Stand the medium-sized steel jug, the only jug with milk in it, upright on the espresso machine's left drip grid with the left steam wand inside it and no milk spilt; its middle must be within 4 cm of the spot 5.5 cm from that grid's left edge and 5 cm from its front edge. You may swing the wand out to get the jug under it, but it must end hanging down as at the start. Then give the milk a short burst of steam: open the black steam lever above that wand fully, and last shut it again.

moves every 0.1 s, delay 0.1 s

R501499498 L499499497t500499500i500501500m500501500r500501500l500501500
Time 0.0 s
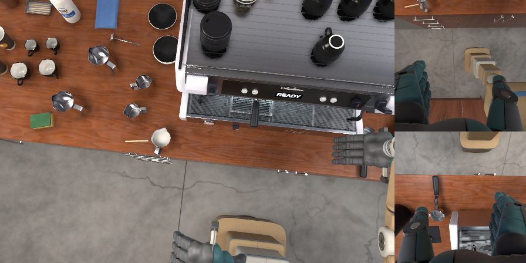C581 R662781273501600499401501510156t500404681i543593684m514593684r486593684l457593684e663743196 L507712195500600499599500489156t500597680i543407683m514407683r486407683l457407683e457646128

R501498498501500500500 L499498500499497497500t500497500
R500497499502499500500 L499497504497492493500t500493503i500503501m500503501r500503501l500503501
R499496499503499500500 L499498507493488489500t500498500i500503500m500503500r500503500l500503500
R499494499505499500500 L499502508488486484500t500495500i500505500m500505500r500505500l500505500
R499493498507498500500 L501508505484486480500t500492499i500510500m500510500r500510500l500510500
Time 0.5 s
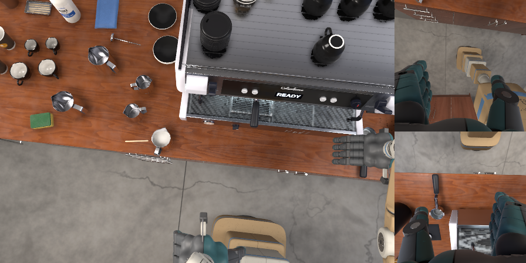C581 R661780274501600504400501509156t500404681i543593684m514593684r486593684l457593684e664745194 L507712199518598490598482507156t500592681i543411684m514411684r486411684l457411684e451654135

R499491498508498499500 L504513501481487478500t500496501i500501500m500501500r500501500l500501500
R498490496508498499500 L506516496479488477500t500490503i500503501m500503501r500503501l500503501
R498489495508497500500 L509517492479489476500t500499499i500502500m500502500r500502500l500502500e490526511
R499489494508498500500 L509515491481490477500t500494498i500510499m500510499r500510499l500510499e493520506
R499490494508498499500 L508512490483490478500t500494498i500510499m500510499r500510499l500510499e493521502
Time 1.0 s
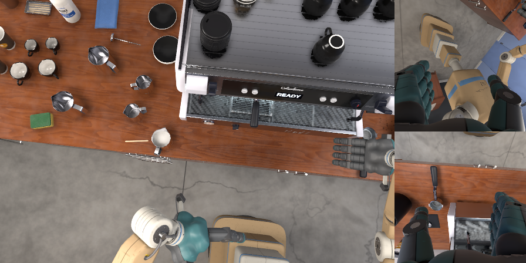C581 R660775273502598521400501505156t500404681i543593684m514593684r486593684l457593684e666753188 L512720200564569465576450541140t500584682i543418684m514418684r486418684l457418684e443672143

R499490494507498499500 L507510492483488478500t500492498i500510499m500510499r500510499l500510499
R498491494506498500500 L506508494482487478500t500491499i500504500m500504500r500504500l500504500
R498492494505498500500 L505507496481485478500t500490499i500507500m500507500r500507500l500507500
R498494495503499500500 L503506499480484479500t500491500
R500496496502500500500 L501504502480483480500i500509500m500509500r500509500l500509500
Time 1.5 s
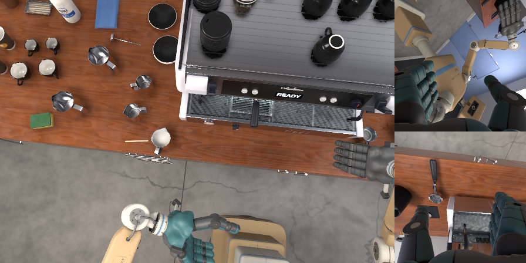C581 R658771270502595532400501501156t500404681i543593684m514593684r486593684l457593684e667758184 L516725201593521471536447577117t500572680i543430684m514430684r486430684l457430684e437691140

L498503506479482481500t500495500i500505500m500505500r500505500l500505500
L495503509477483482500t500492500i500508500m500508500r500508500l500508500
L493503512476484483500t500496500i500505500m500505500r500505500l500505500
L491503515474486484500t500492500i500508500m500508500r500508500l500508500
L491502516472488485500t500499500i500501500m500501500r500501500l500501500
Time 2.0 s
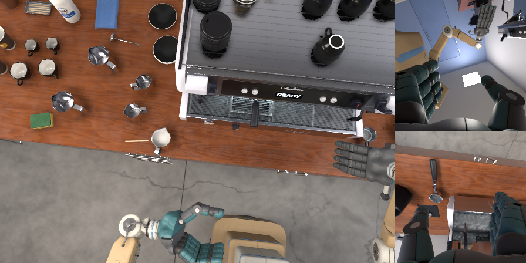C581 R658771270502595532400501502156t500404681i543593684m514593684r486593684l457593684e667758184 L512727209598480503494483598101t500565681i543439684m514439684r486439684l457439684e436711129

L491503518471490484500t500493500i500502500m500502500r500502500l500502500
L492502520472494484500t500497500i500503500m500503500r500503500l500503500
L493502523471496483500t500492500i500509500m500509500r500509500l500509500
L495501525471498483500t500488500i500512500m500512500r500512500l500512500
L497500527471501483500t500488500i500512500m500512500r500512500l500512500
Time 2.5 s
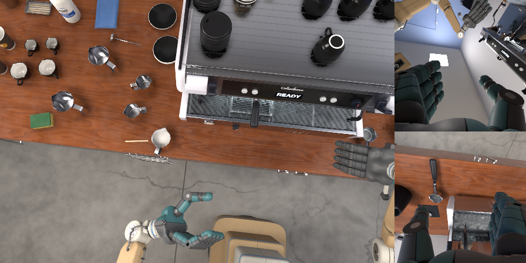C581 R658771270502595532400501502156t500404681i543593684m514593684r486593684l457593684e667758184 L507729222585458531489543590086t500558681i543447684m514447684r486447684l457447684e440731123

L499499529472503482500t500488500i500512500m500512500r500512500l500512500
L500499531472504481500t500488500i500512500m500512500r500512500l500512500
R501498498 L502498533472504481500t500489500i500505500m500505500r500505500l500505500
L503496535473505480500t500488500i500505500m500505500r500505500l500505500
L503495537473505479500t500495500i500505500m500505500r500505500l500505500
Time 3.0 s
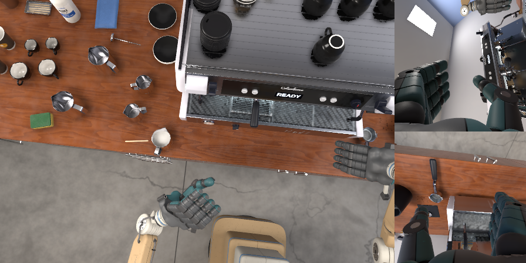C581 R658771270502595532400501502156t500404681i543593684m514593684r486593684l457593684e667758184 L506729241571449549521581555058t500543681i543460684m514460684r486460684l457460684e448750128

L503496539473504480500t500495500
L502495540474503479500t500494500i500506500m500506500r500506500l500506500
L501496540474502479500t500496499i500501499m500501499r500501499l500501499
L499497541474501479500t500490498i500504499m500504499r500504499l500504499
L497498541474500478500t500499500i500501500m500501500r500501500l500501500
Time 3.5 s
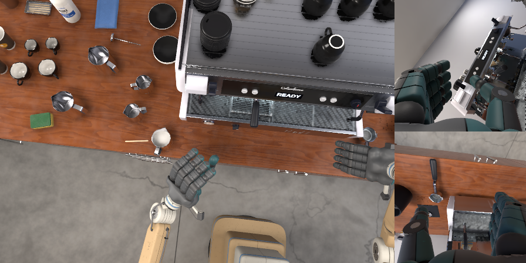C581 R658771270502595532400501502156t500404681i543593684m514593684r486593684l457593684e667758184 L506728266553452570560579510045t500537680i543465683m514465683r486465683l457465683e456760137

L494501538473498479500t500493499i500503500m500503500r500503500l500503500
L492503536473497479500t500501500i500500501m500500501r500500501l500500501
L491504533473495480500t500501500i500501500m500501500r500501500l500501500
L491504530472494480500
L491501525473494480500
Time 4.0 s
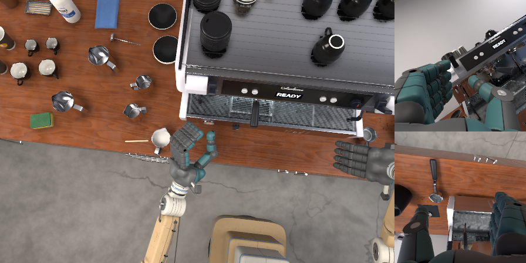C581 R658771270502595532400501502156t500404681i543593684m514593684r486593684l457593684e667758184 L501732287532475591588544481042t500534680i543467683m514467683r486467683l457467683e459761147

L491497518475493480500
L493492512478493482500
L496489508482494485500
L498488505487496488500
L499490503492497492500
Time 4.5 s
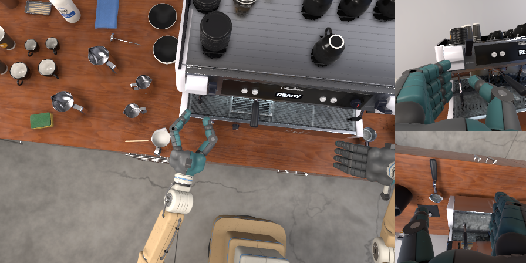C581 R658771270502595532400501502156t500404681i543593684m514593684r486593684l457593684e667758184 L498730296519503598598503481042t500535680i543467683m514467683r486467683l457467683e456753157

hold
hold
L501497497
hold
L501497498500500500500
L501498498
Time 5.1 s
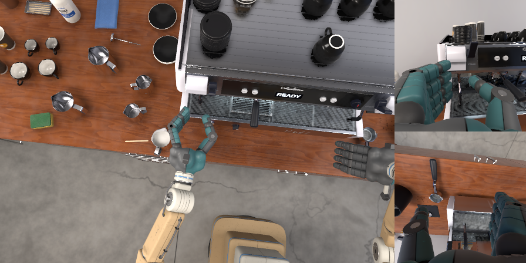C581 R658771270502595532400501502156t500404681i543593684m514593684r486593684l457593684e667758184 L497729296518505598598500482042t500535680i543467683m514467683r486467683l457467683e456752158

R502498498
R502497498
hold
R501498498
hold
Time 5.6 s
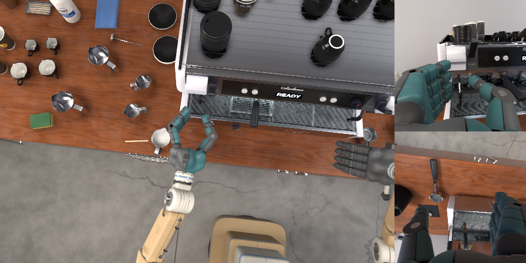C581 R659770270502595532400501502156t500404681i543593684m514593684r486593684l457593684e667758184 L497730296518505598598500482042t500535680i543467683m514467683r486467683l457467683e456752158

hold
R501501498 L501500498
R501507498e498506503 L501505498e505512505
R501513499e499513503 L501512498e504519505
R501519499e498518503 L500518498e505524505
R501523499e498520501 L501522498e506527503
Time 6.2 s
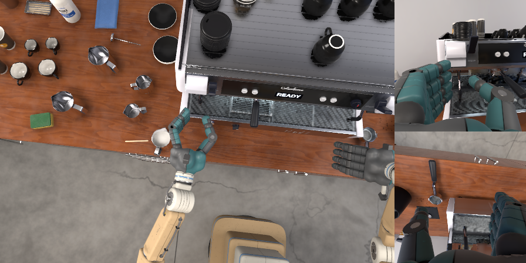C581 R659777270502595532400501502156t500404681i543593684m514593684r486593684l457593684e667764184 L497735296518505598598500482042t500535680i543467683m514467683r486467683l457467683e456758158

R501523498e498521501 L501523498e506527503
R501521498e498519502 L501520498e506526504
R501519498e498518502 L501518498e505524504
R501517498e499517503 L500517498e504522505
R501518499e499518503 L500518498e504523504
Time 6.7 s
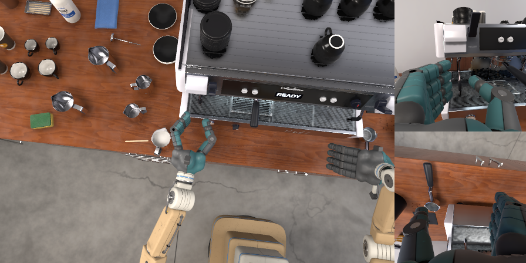C581 R659789270502595532400501502156t500404681i543593684m514593684r486593684l457593684e667776183 L497748296518505598598500482042t500535680i543467683m514467683r486467683l457467683e457770158

R501519499e498518503 L501518498e504523504
R501518498e498518503 L501517498e504523505
R501518498e499518503 L501517498e504522504
R501518499e499517503 L501516497e503522504
R501518499e499518503 L501517497e503522504
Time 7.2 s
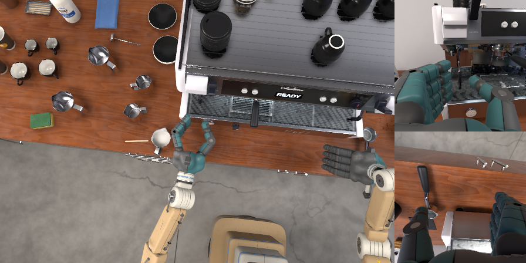C581 R659801270502595532400501502156t500404681i543593684m514593684r486593684l457593684e667787183 L497759296518505598598500482042t500535680i543467683m514467683r486467683l457467683e456781158

R501515499e499516505 L501514498e502521505
R501509498e500512506 L501509498e502516506
hold
hold
hold
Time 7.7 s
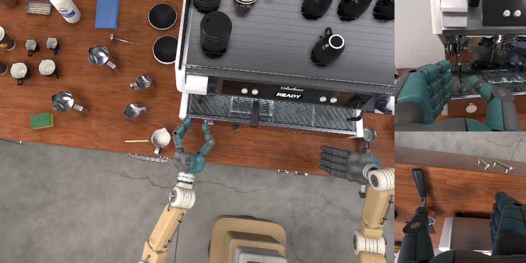C581 R659805270502595532400501502156t500404681i543593684m514593684r486593684l457593684e668793184 L498764296518505598598500482042t500535680i543467683m514467683r486467683l457467683e455786158

L500499498
hold
L501499500t500499500i500502500m500502500r500502500l500502500
L502501506t500498500i500501500m500501500r500501500l500501500
L504503513t500499500i500502500m500502500r500502500l500502500
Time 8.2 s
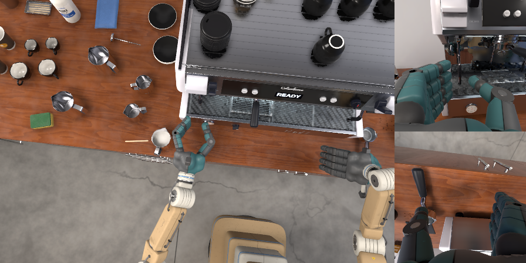C581 R659805269502595532400501502156t500404681i543593684m514593684r486593684l457593684e668793184 L498765298518505598598500482040t500535680i543468683m514468683r486468683l457468683e457787160

L505506519500499500500t500498500i500501500m500501500r500501500l500501500
L506507524t500492498i500504499m500504499r500504499l500504499
L507507526500499500500t500496500i500504500m500504500r500504500l500504500
L506505525i500504500m500504500r500504500l500504500
L505503522500499500500t500501501i500499501m500499501r500499501l500499501
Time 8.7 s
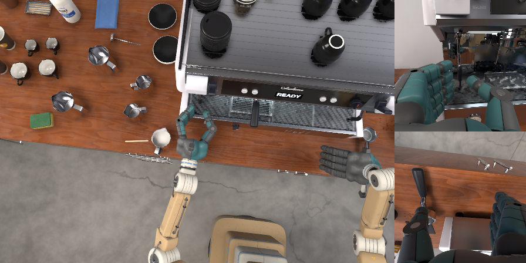C581 R659805270502595532400501502156t500404681i543593684m514593684r486593684l457593684e668793184 L500769312517505598599500483032t500530679i543472683m514472683r486472683l457472683e470794171

L504501518t500495499i500501500m500501500r500501500l500501500
L503499513t500499500i500502500m500502500r500502500l500502500
L503498509t500497500i500502500m500502500r500502500l500502500
L502497504t500492498i500505499m500505499r500505499l500505499
Lt500500501i500501500m500501500r500501500l500501500
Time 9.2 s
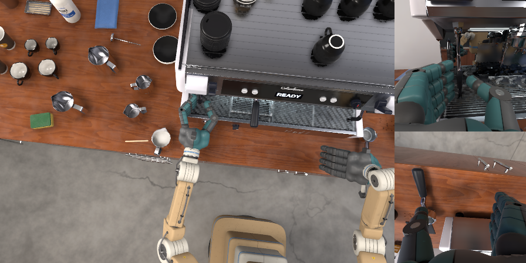C581 R659805270502595532400501502156t500404681i543593684m514593684r486593684l457593684e668793184 L502770320516505599599500484028t500528679i543474683m514474683r486474683l457474683e475795178

Lt500495499i500503500m500503500r500503500l500503500
L501498498t500499502i500503501m500503501r500503501l500503501
Lt500497501i500504500m500504500r500504500l500504500
Li500504500m500504500r500504500l500504500
Lt500496500i500505500m500505500r500505500l500505500
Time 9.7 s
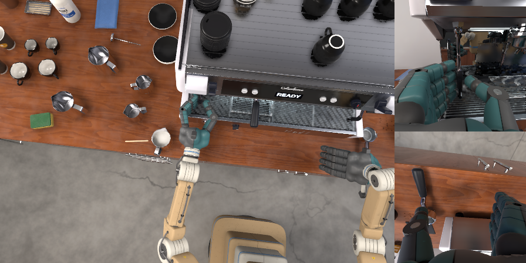C581 R659805270502595532400501502156t500404681i543593684m514593684r486593684l457593684e668793184 L502770320516505599599500484020t500524680i543479683m514479683r486479683l457479683e476795178

Lt500496500i500505500m500505500r500505500l500505500
Lt500496500i500504500m500504500r500504500l500504500
Lt500495498i500501499m500501499r500501499l500501499
R501499499 Lt500489495i500503498m500503498r500503498l500503498
Lt500488495i500504498m500504498r500504498l500504498
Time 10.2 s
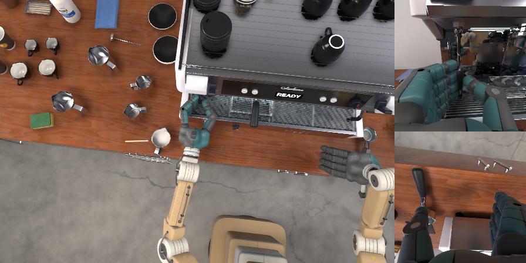C581 R659805270502595532400501502156t500404681i543593684m514593684r486593684l457593684e668793184 L501770320516505599599500484011t500519679i543482683m514482683r486482683l457482683e476795178

Lt500491496i500503498l500503498
L500496494499500500500t500489495i500505498m500505498r500505498l500505498
L499493489496500500500t500489495r500506498
L499490484493500501500t500487495i500506498m500507498r500507498l500506498
L499487480491500501500
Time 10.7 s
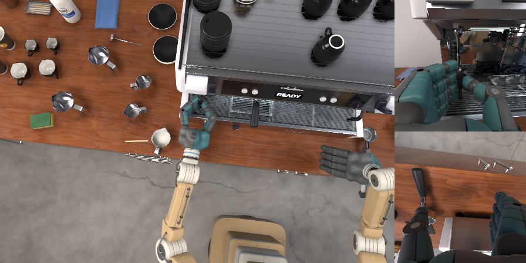C581 R659805270502595532400501502156t500404681i543593684m514593684r486593684l457593684e668793184 L501769317516511598599500484009t500518678i543483682m514483683r486483683l457483682e472792177

L499483478489500501500t500486495i500506498l500506498
L499481479489500501500
L499480480489501501500
L499478482489501501500
L499479484491500502500t500488495
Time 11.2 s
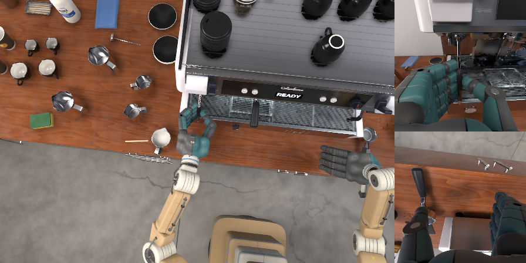C581 R659805270502595532400501502156t500404681i543593684m514593684r486593684l457593684e668793184 L500760307515533593599498485008t500517679i543483683m514483683r486483683l457483683e462779178

L500482487493500502500t500489496
L500488491495500501500t500495498i500503499m500503499r500503499l500503499
L500493494t500500501i500501500m500501500r500501500l500501500
Lt500501500i500499500m500499500r500499500l500499500
Lt500501500i500498500m500498500r500498500l500498500
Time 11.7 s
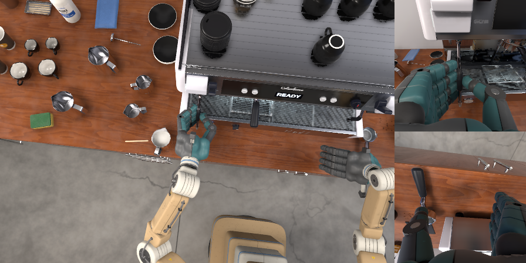C581 R659805270502595532400501502156t500404681i543593684m514593684r486593684l457593684e668793184 L500756303514541590599498485011t500519679i543482683m514482683r486482683l457482683e460773180

L501498498t500502499i500498499m500497499r500498499l500498499
Lt500502499i500497499r500497499l500497499
Lt500504500i500497500m500496500r500496500l500497500
Lt500503500r500497500
Lt500505501i500498501l500498501
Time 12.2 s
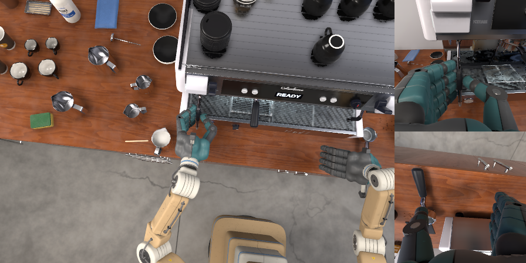C581 R659805270502595532400501502156t500404681i543593684m514593684r486593684l457593684e668793184 L500756303514540590599498485018t500522679i543478683m514478683r486478683l457478683e460773180

Li500498501r500498501l500498501
L500505497501499500500t500508501i500494500m500494500r500494500l500494500
L499516495502497500500
L498528492503495500500t500507501i500495500m500495500r500495500l500495500
L495538487505493501500t500508500i500494500m500494500r500494500l500494500
L492541482506492501500
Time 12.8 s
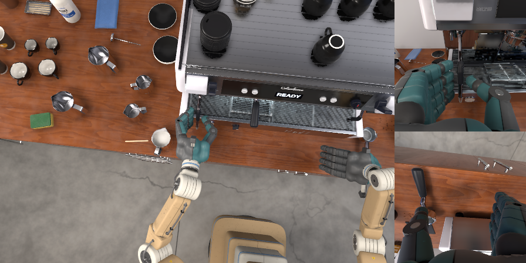C581 R659805270502595532400501502156t500404681i543593684m514593684r486593684l457593684e668793184 L499765301509537592600499491032t500529680i543472683m514472683r486472683l457472683e461783173

L489541476506491501500t500509500i500492500m500492500r500492500l500492500
L485538472506491501500t500505500i500496500m500496500r500496500l500496500
L482535470506491501500t500509500i500492500m500492500r500492500l500492500
L480532468506491501500t500505500i500496500m500496500r500496500l500496500
L478530467506491500500t500510500i500492500m500492500r500492500l500492500
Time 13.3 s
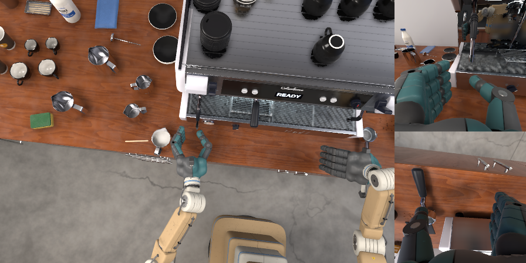C581 R659805270502595532400501502156t500404681i543593684m514593684r486593684l457593684e668793184 L490787287493526596600501507050t500538680i543463683m514463683r486463683l457463683e462799150

L476529468506492500500t500505500i500497500m500497500r500497500l500497500
L473528470507492501500t500509500i500492500m500492500r500492500l500492500
L472528472507491501500t500505500i500496500m500496500r500496500l500496500
L471529476506491501500t500509500i500492500m500492500r500492500l500492500
L474527482506492501500t500505500i500497500m500497500r500497500l500497500
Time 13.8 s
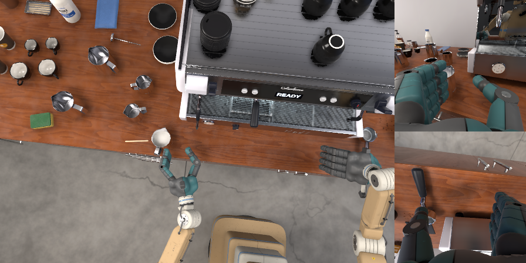C581 R659805270502595532400501502156t500404681i543593684m514593684r486593684l457593684e668793184 L475804270477515596597500523066t500547680i543455683m514455683r486455683l457455683e465805127

L478523487505494501500t500509500i500492500m500492500r500492500l500492500
L486515492503496501500t500512500i500489500m500489500r500489500l500489500
L494505496t500517500i500484500m500484500r500484500l500484500
Lt500518500i500483500m500483500r500483500l500483500
L501498499500499500500
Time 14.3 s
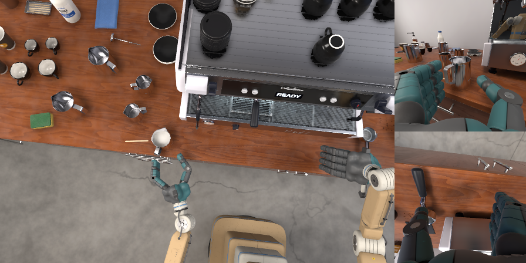C581 R659805270502595532400501502156t500404681i543593684m514593684r486593684l457593684e667793184 L467813265470508595595500530094t500560680i543441683m514441683r486441683l457441683e468807121

L501498499
hold
hold
hold
L501496498
hold
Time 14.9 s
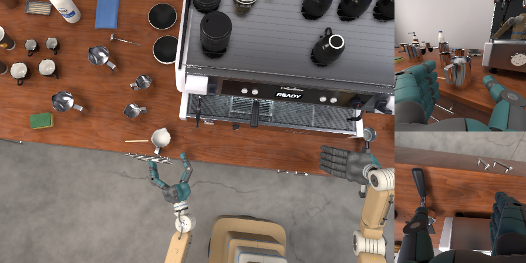C581 R659805270502595532400501502156t500404681i543593684m514593684r486593684l457593684e667793184 L467813265469509595595500531113t500571680i543432683m514432683r486432683l457432683e469808122

hold
hold
L498500506
L496502514
L494504522
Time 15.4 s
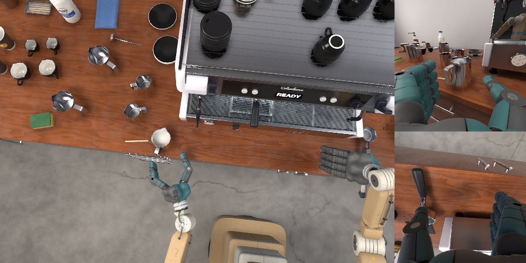C581 R659805270502595532400501502156t500404681i543593684m514593684r486593684l457593684e667793184 L466813267469509595595500531113t500571680i543432683m514432683r486432683l457432683e469808125

L493505526
L493504525
L493502523t500499500i500501500m500501500r500501500l500501500
L493501521
L494500519
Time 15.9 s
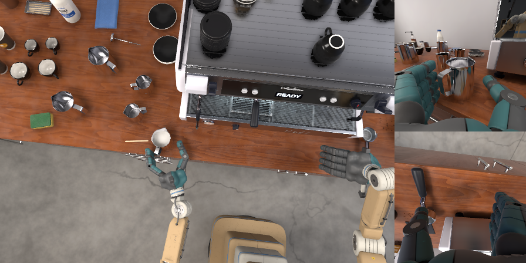C581 R659805270502595532400501502156t500404681i543593684m514593684r486593684l457593684e667793184 L462816282470508595595500531113t500571680i543432683m514432683r486432683l457432683e471809137

L496499514i500501500m500501500r500501500l500501500
L498498510i500501500m500501500r500501500l500501500
L499498504
hold
hold
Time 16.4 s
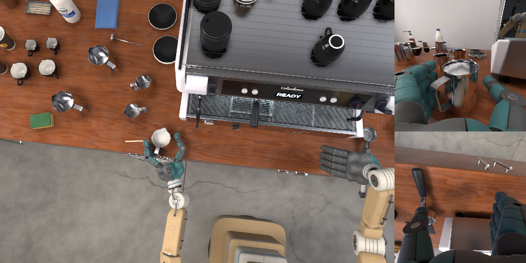C581 R659805270502595532400501502156t500404681i543593684m514593684r486593684l457593684e668793184 L460817288470509595595500531112t500570680i543433683m514433683r486433683l457433683e472809142

Lt500494500i500506500m500506500r500506500l500506500
Lt500488500i500512500m500512500r500512500l500512500
Lt500487500i500513500m500513500r500513500l500513500
Lt500487500i500512500m500512500r500512500l500512500
Lt500488500i500512500m500512500r500512500l500512500
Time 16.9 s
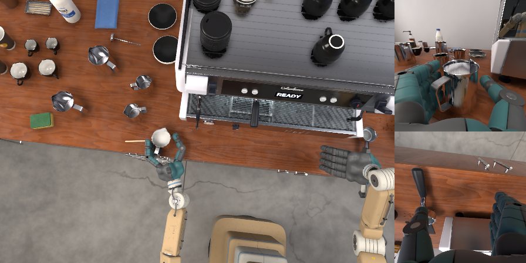C581 R659805270502595532400501502156t500404681i543593684m514593684r486593684l457593684e668793184 L460817288470509595595500531089t500560680i543445683m514445683r486445683l457445683e472809142

Lt500488500i500512500m500512500r500512500l500512500
Lt500499500i500512500m500512500r500512500l500499500
Lt500496500i500501500m500501500r500501500l500501500
Lt500485499i500504500m500503500r500503500l500503500
Lt500475497i500507499m500507499r500505499l500505499
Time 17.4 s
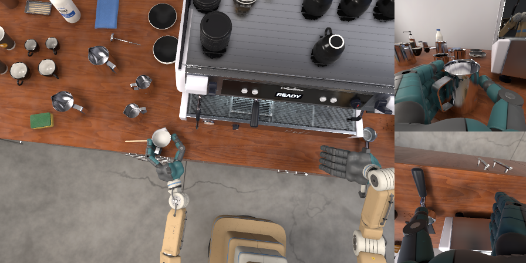C581 R659805270502595532400501502156t500404681i543593684m514593684r486593684l457593684e668793184 L460817288469509595595501531081t500558680i543451684m514451684r486451684l457451684e472809142

Lt500473496i500509499m500509499r500508499l500508499
Li500510499m500511499r500510499l500510499
L500498499i500511499
hold
hold
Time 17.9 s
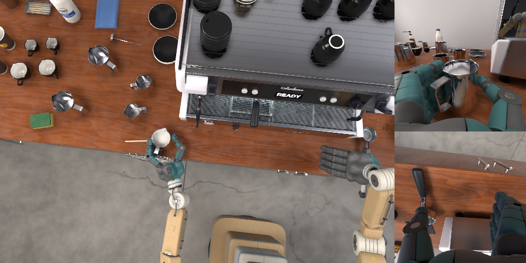C581 R659805270502595532400501502156t500404681i543593684m514593684r486593684l457593684e667793184 L460817288469509595595500531078t500555680i543451684m514451684r486451684l457451684e472809142

L501494499
L502490499
L507484499501502500500
L513479499501503500500
L520476499500504500500
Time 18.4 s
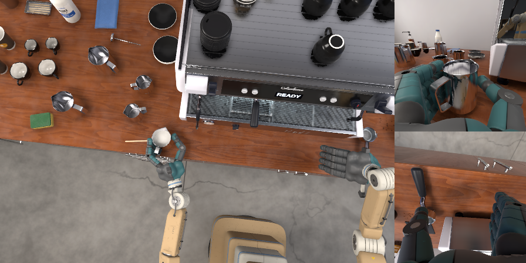C581 R659805270502595532400501502156t500404681i543593684m514593684r486593684l457593684e668793184 L462813288471509595596500529078t500554680i543451684m514451684r486451684l457450684e470808142

L525475500500505500500
L528476500501507500500
L530477500501508500500
L531476500500508501500
L532476500500507500500
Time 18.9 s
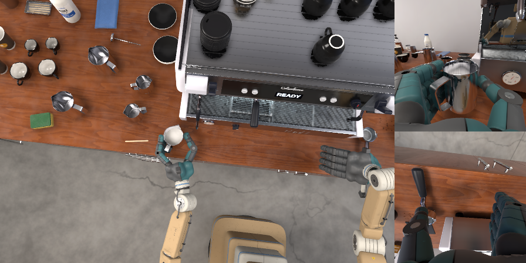C581 R659805270502595532400501502156t500404681i543593684m514593684r486593684l457593684e668793184 L478801289483509598599500517078t500554680i543451684m514451684r486451684l457450684e470807144

L533476500500508500500
L532476500501508500500
L529477500501507500500
L527480499500507500500
L522483499500506500500
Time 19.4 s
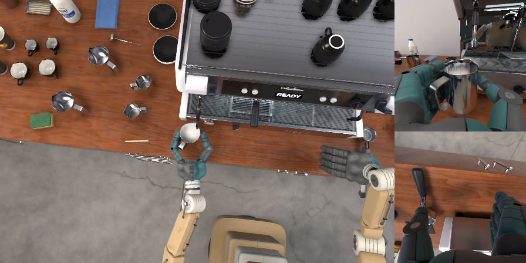C581 R659805270502595532400501502156t500404681i543593684m514593684r486593684l457593684e668793184 L494790290496509600600500504078t500554680i543451684m514451684r486451684l457450684e472808149

L516486499501504500500
L509492499500503500500
hold
L501496498
L501497498501500500500
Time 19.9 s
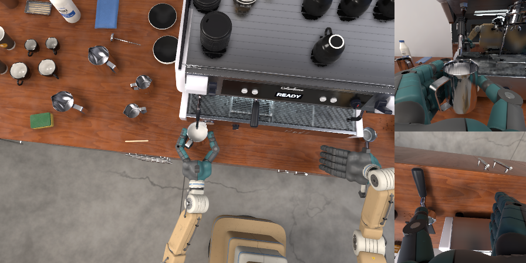C581 R659805270502595532400501502156t500404681i543593684m514593684r486593684l457593684e667793184 L499787290500509600600500500078t500554680i543451684m514451684r486451684l457450684e472807150

hold
hold
L501490499
L501482499
L501475500
